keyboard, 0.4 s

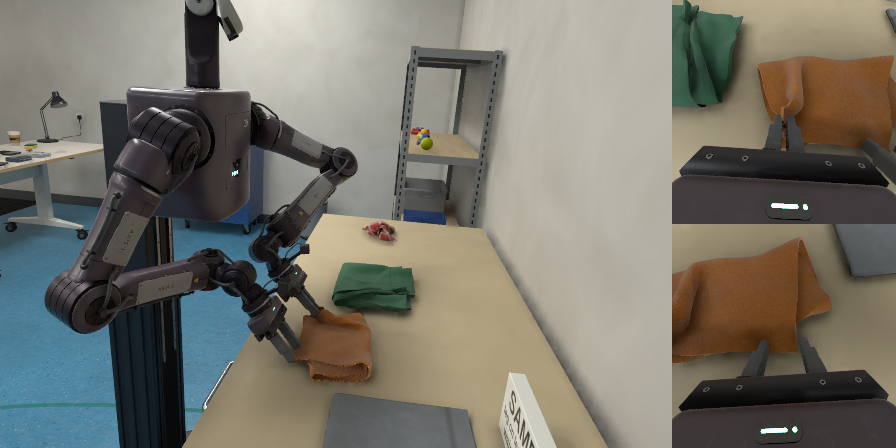R -64 596 930, 61 79 -8, -14 0 -99, 44. L -20 574 1090, 67 73 -10, -14 0 -99, 6. Base. Camera 1417, 2 29 96, 100 -6 0

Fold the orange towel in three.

R> d1 f1 s1 L> x2
